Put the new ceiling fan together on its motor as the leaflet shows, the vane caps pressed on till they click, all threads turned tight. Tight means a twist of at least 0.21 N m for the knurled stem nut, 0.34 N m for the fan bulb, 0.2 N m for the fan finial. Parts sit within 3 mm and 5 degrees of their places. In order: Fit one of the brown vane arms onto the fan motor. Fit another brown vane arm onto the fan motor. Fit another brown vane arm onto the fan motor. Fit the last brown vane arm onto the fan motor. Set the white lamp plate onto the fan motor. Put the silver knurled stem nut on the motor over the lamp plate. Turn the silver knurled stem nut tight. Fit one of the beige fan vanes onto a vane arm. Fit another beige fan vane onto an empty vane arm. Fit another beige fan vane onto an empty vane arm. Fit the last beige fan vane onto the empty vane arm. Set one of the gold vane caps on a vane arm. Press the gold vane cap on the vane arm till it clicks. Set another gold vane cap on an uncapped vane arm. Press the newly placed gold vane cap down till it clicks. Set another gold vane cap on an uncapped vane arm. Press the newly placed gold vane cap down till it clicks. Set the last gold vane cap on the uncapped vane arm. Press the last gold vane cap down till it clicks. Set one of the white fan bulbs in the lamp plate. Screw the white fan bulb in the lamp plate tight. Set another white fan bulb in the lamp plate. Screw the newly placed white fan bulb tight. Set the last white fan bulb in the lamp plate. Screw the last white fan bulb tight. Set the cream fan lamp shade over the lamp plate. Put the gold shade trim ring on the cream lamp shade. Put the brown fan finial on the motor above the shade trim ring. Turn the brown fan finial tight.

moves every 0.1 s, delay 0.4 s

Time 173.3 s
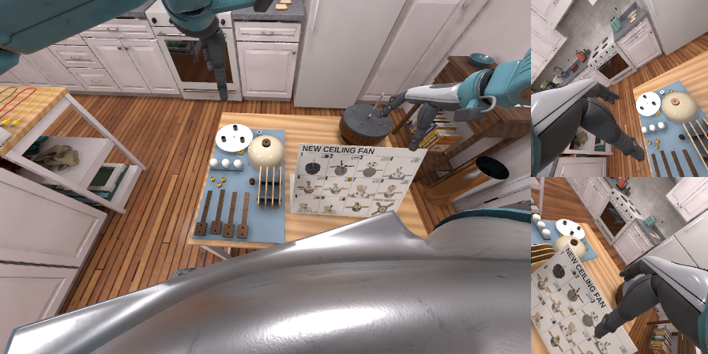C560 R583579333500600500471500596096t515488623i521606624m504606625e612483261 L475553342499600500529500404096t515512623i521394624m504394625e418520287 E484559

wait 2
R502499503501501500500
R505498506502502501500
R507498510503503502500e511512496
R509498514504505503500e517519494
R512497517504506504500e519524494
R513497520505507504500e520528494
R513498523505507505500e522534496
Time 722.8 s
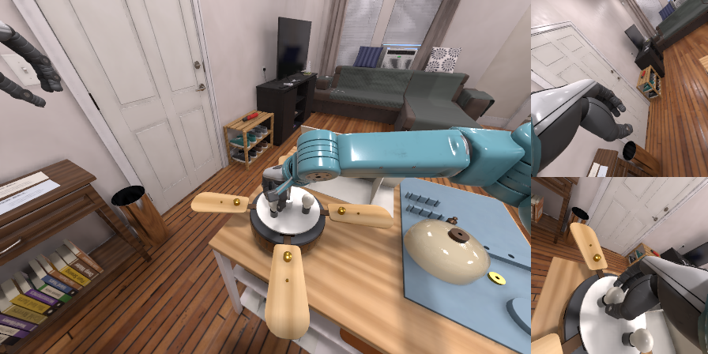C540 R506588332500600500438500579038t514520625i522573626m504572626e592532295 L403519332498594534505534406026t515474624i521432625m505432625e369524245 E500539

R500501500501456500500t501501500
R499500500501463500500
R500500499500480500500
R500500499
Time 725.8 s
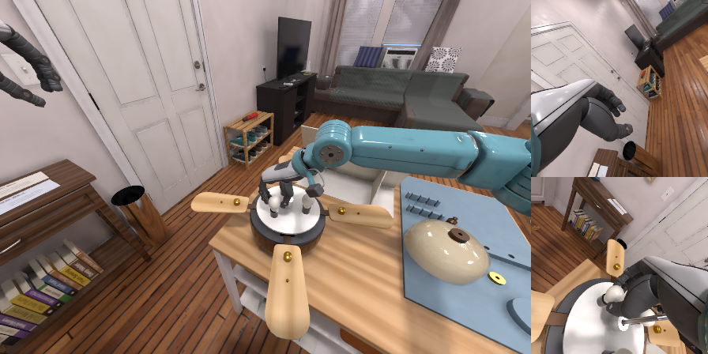C540 R506588333500600500416500554027t514525624i522567626m504566626e595535294 L403519332498594534505534406026t515474624i521432625m505432625e369524245 E500539

R498499500501555500500
R498499500501542500500
R498499500501520500500e480497503
R499499500500505499500t506514497
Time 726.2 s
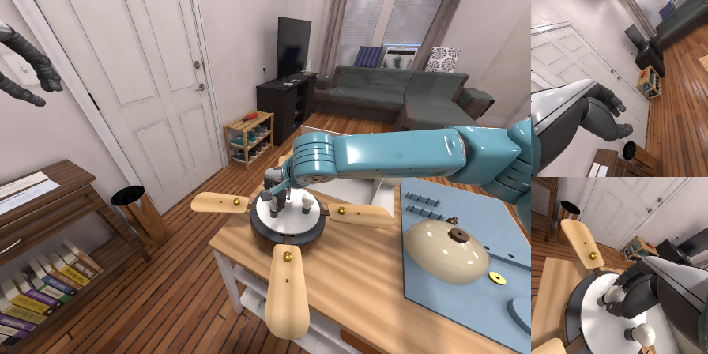C540 R506588333500600499472501596027t514525624i522567626m504565625e586532298 L403519332498594534505534406026t515474624i521432625m505432625e369524245 E500539

hold
hold
R498499500500500500500t502507499i499494499m500498500
R498499500500498500500t499500500i500500501m500501500
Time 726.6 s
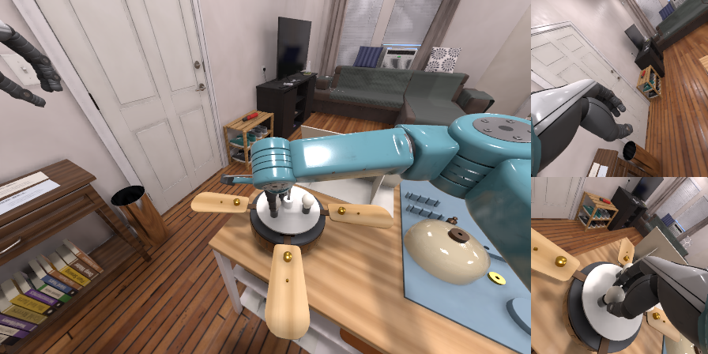C540 R506589333499600501530500596027t513525624i522567626m503565625e572531301 L403519332498594534505534406026t515474624i521432625m505432625e369524245 E500539

R498499500500485500500t499499500i500501500
R499500500500471500500t500498500i500501500m500502500
R500500500500456500500t500498500i500502499m500502500
R501500500500447500500t500498500i500503500m500503500e545503487
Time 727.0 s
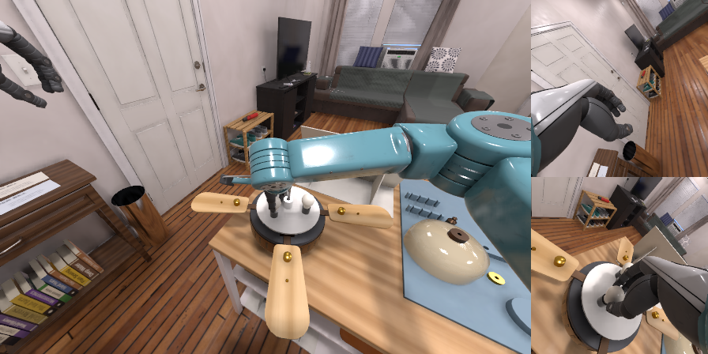C540 R506589333500600500530500595027t514524625i522567626m503565625e571531301 L403519332498594534505534406026t515474624i521432625m505432625e369524245 E500539

R501500500500447500500t501497499i500505499m500505499
R501499500500450500500t501499500m501504500e529500488
R500499500500453500500i499502499
R500499501500456501500t501501500
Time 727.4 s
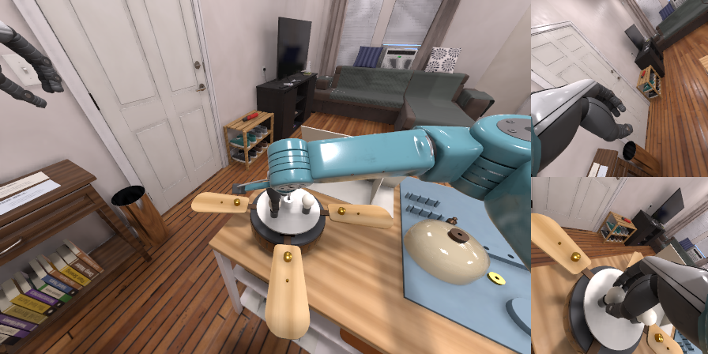C540 R506589333500600500481500598032t513522625i522569626m503568626e586533298 L403519332498594534505534406026t515474624i521432625m505432625e369524245 E500539

R500500501500458501500
R501500502500457500500i500499500
R500500501500456500500
R499500500500463500500
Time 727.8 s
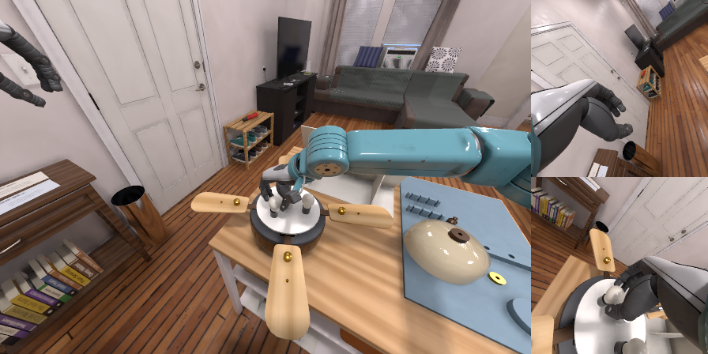C540 R506588333500600500421500561038t514520625i521573625m504572625e594534295 L403519332498594534505534406026t515474624i521432625m505432625e369524245 E500539

R499500499501480500500
R500500499501494500500
hold
hold
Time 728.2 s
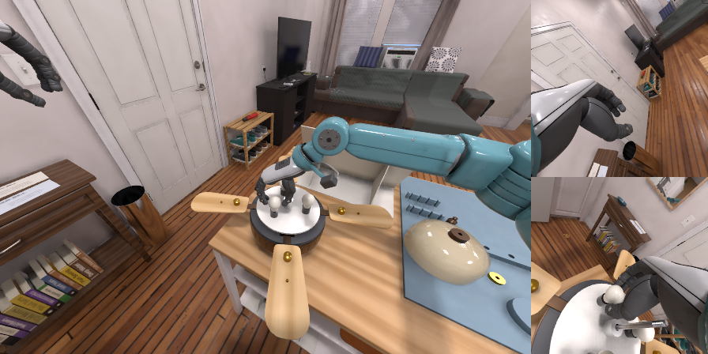C540 R506588333499600500400499505037t515521624i521572625m504573626e590542297 L403519332498594534505534406026t515474624i521432625m505432625e369524245 E500539

Rt500505500i500496500m500495500
hold
Ri500496500m500494500
R500500500500503500500t500499500i500501500m500494500
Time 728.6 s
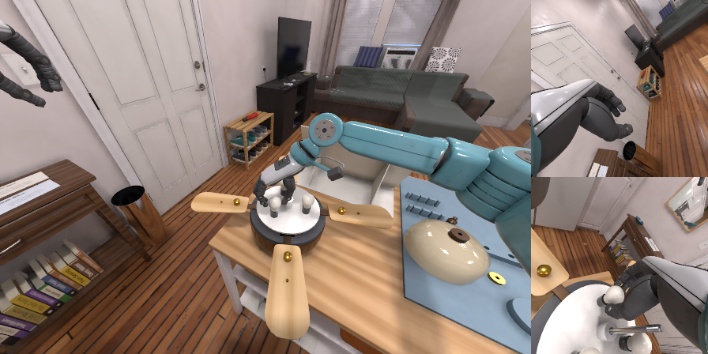C540 R506588333499600500400499494036t515521624i521572625m504573626e589542297 L403519332498594534505534406026t515474624i521432625m505432625e369524245 E500539

R500500500500515500500t500501500i500499500m500499500
R501500500500528500500t501506499i500497499m500499499
R501500499500536500500t501511498i500493499m500498499
R500500499500540500500t502513497i500492498m500497498
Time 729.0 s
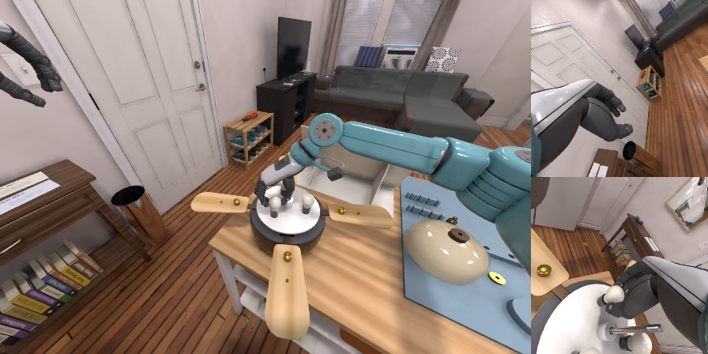C540 R506588333499600500400499496030t515523625i521570625m504567626e589542297 L403519332498594534505534406026t515474624i521432625m505432625e369524245 E500539

R499500499499542501500m500496498
R499500499499544501500i499491498m500495498
R499499500500545500500
R498499500500549500500m500496499
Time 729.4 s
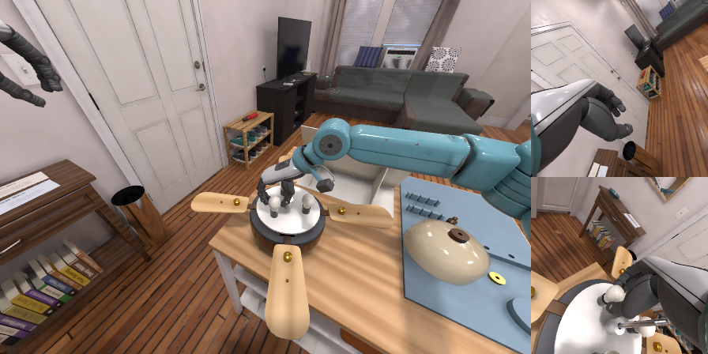C540 R506588333500600501410500543028t514526624i522570625m504567625e594536295 L403519332498594534505534406026t515474624i521432625m505432625e369524245 E500539

R498500500500555500500
R498499500500557501500
R498499500500554500500e454497512
R498499500500539500500
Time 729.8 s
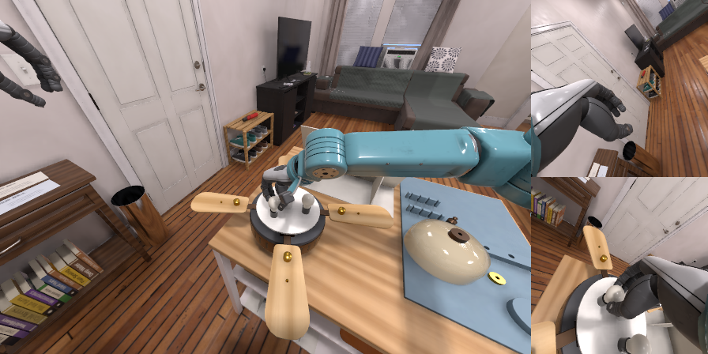C540 R506588333500600500455500589027t514525624i521569625m504566625e589532296 L403519332498594534505534406026t515474624i521432625m505432625e369524245 E500539

R499499500500519499500
R499499500t505513497i500493498
hold
hold
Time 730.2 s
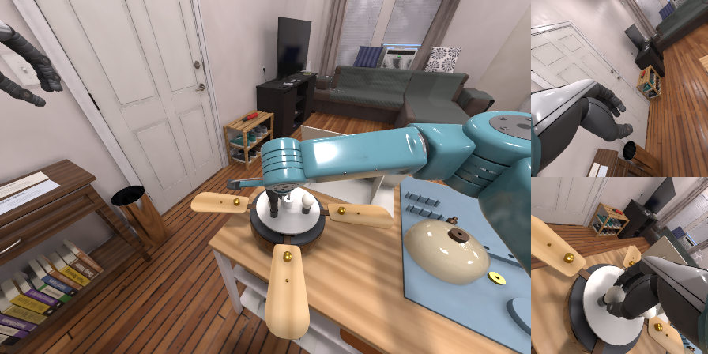C540 R506588333499600500525500597027t513525624i521568625m504566625e573531301 L403519332498594534505534406026t515474624i521432625m505432625e369524245 E500539

Rt502506499i500497499m500499499
Rt499500500i499500500m500501500
R499499501500491500500t500499500i500501500
R499499501500477500500t500498500i500502500m500502500
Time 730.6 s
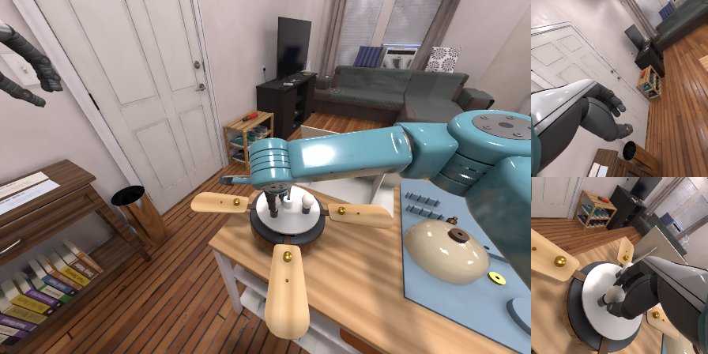C540 R506588333500600500530500595027t513525624i521568625m504566625e571531301 L403519332498594534505534406026t515474624i521432625m505432625e369524245 E500539

R500500500499462500500t501498500i500502500m500502500
R501500499499450500500t500498500i500503500m500503500e543502488
R501500500500446500500i500501500m500502500
R501500500500448500500m500503500e533501487
R501501500500452500500t501500500
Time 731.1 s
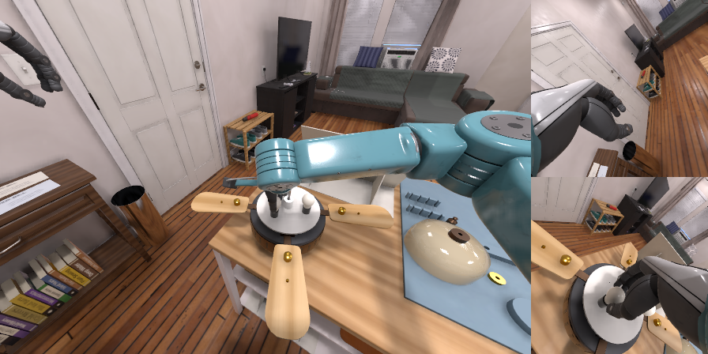C540 R506588333499600501507499600032t513522624i521570625m504568625e579532300 L403519332498594534505534406026t515474624i521432625m505432625e370524245 E500539

R500500501500455501500i500501500
R500500501500457501500t502500500
R500499501500458500500
R500500501500457500500
